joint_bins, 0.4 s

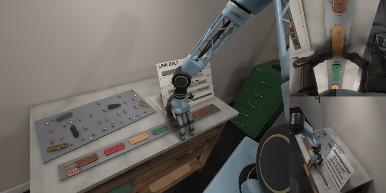R joints 57 49 31 126 -69 28 -137, 475 -259 23, -6 -3 -100, -98 21 5, 24, tips 0 -26 158, 30 95 176, 0 21 160, -30 95 176. Torso joints 550. Camera 161 298 633, 57 -57 -59, -67 -74 6

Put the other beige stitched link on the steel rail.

126 130 125 128 125 126 131 15 128 128 128 128 128 128 128 128 128 128 128 128 128
